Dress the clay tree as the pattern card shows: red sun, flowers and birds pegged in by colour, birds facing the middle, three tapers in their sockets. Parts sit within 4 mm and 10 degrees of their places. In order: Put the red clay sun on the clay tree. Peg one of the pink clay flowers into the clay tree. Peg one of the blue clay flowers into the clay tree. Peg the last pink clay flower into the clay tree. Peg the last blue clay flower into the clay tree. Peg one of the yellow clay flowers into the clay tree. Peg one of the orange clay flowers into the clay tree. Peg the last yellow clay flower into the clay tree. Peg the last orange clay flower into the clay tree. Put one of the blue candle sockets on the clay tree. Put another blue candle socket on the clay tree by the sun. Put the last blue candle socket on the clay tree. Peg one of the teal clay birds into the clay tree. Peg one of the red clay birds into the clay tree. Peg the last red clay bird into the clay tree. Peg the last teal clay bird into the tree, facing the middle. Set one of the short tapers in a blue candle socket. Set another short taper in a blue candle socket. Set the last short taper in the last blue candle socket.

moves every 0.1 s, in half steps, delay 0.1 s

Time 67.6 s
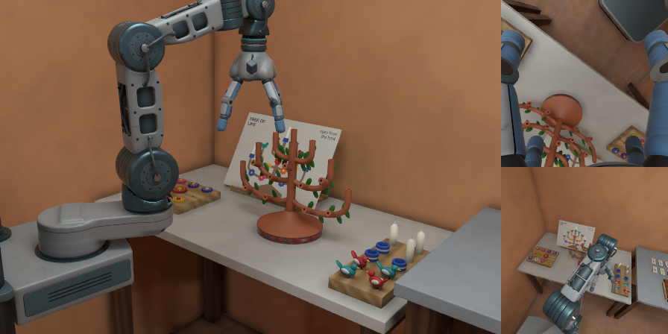C518 R502571564500600500432500574160t500407658i593500658m500593658r407500658e442527530

hold
B500500503
B499500510
B497500520
B496500531
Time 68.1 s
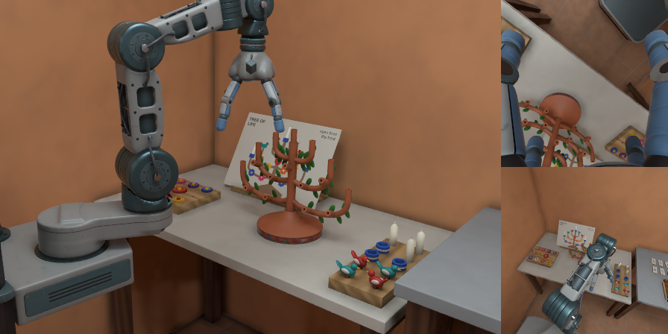C518 R501571566500600500430500572160t500407658i593500658m500593658r407500658e441527531

R498500502 B495500540
B494500549
B492500556
B491500562
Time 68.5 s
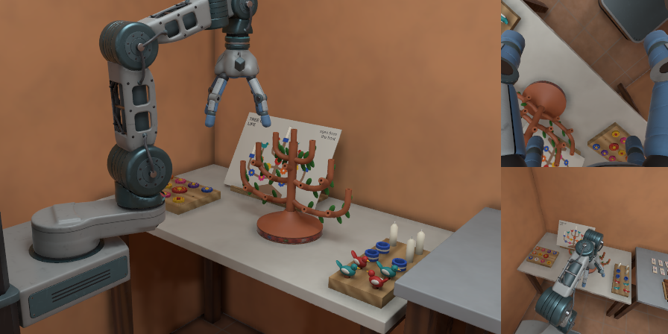C518 R489572580500600500421500561160t500407658i593500658m500593658r407500658e436527535

B491499567
B491499573
R500500502 B490499576
B490499577
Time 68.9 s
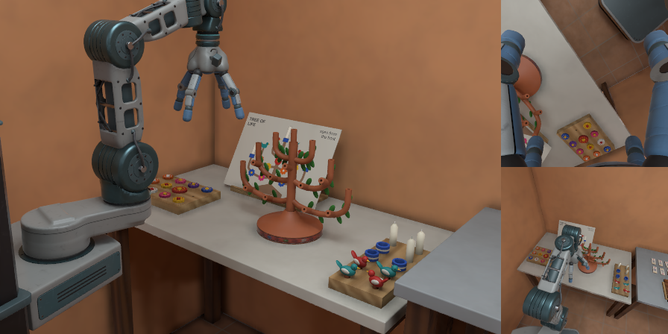C518 R471572594500600500411500545160t500407658i593500658m500593658r407500658e429527539

B490499578
R500500500 B489499578
B489499577
B490499573
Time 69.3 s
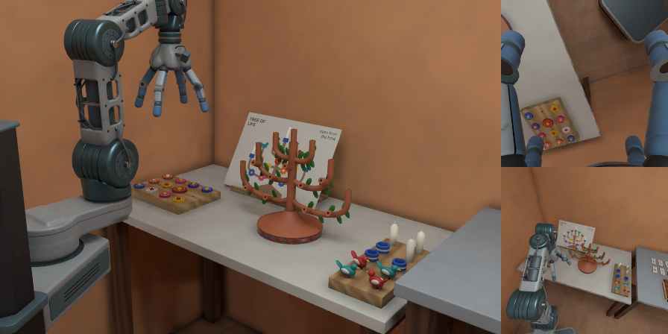C518 R446572606500600500402500522160t500407658i593500658m500593658r407500658e418527544

B491499568
B492499563
B493499557
B494499549
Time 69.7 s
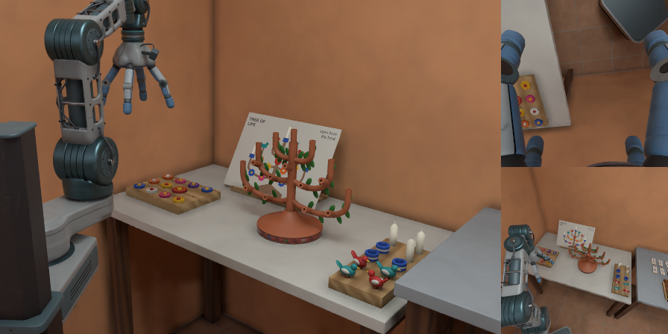C518 R419571612500600500400500499160t500407658i593500658m500593658r407500658e405527545

R502500500 B494500540
B495500531
B497500523
R502500500 B499500513
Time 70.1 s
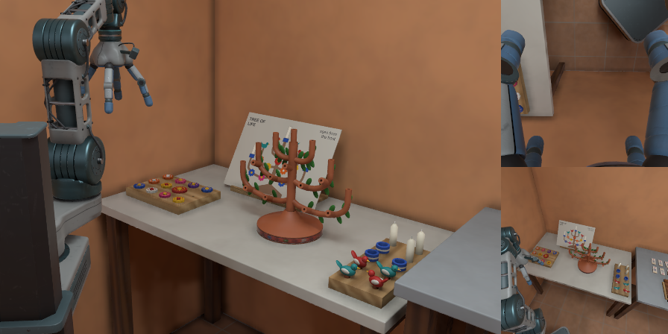C518 R408571612500600500401500489160t500407658i593500658m500593658r407500658e401527544

B502500504
B509500498
B520500495
B531500493
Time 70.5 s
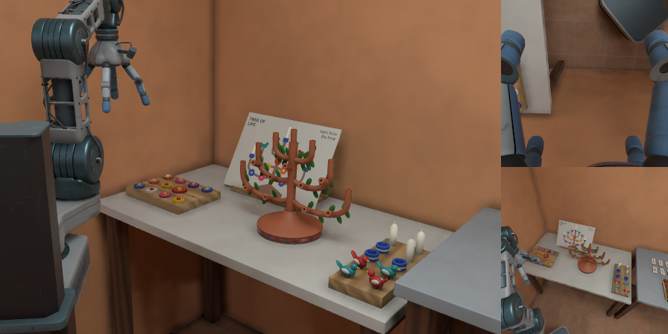C518 R407571615500600500401500488160t500407658i593500658m500593658r407500658e400527545

B542499492
B550499491
B557499491
B561499489
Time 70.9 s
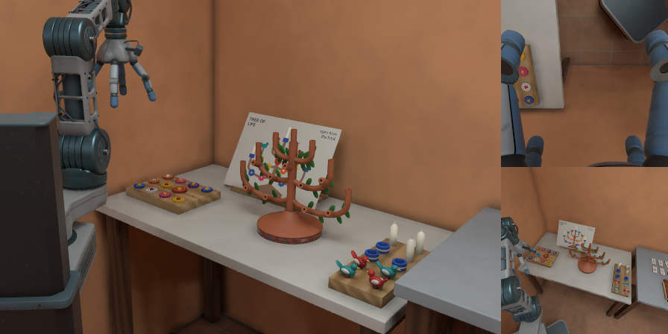C518 R409571634500600500400500491160t500407658i593500658m500593658r407500658e399527563

B563499488
B563499488
B561499488
B556499489
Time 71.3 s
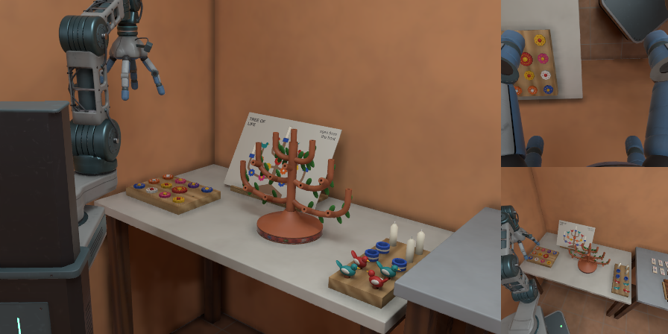C518 R412572665500600500400500496160t500407658i593500658m500593658r407500658e399527597

B549500491
B540500493
B530500493
B519500495
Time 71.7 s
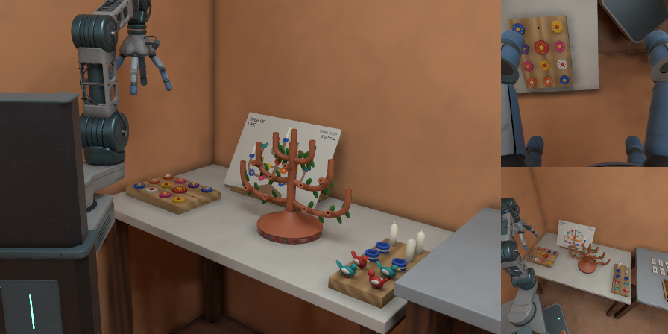C518 R414572681500600500400500498160t500407658i593500658m500593658r407500658e400527612

B508500498
hold
hold
hold
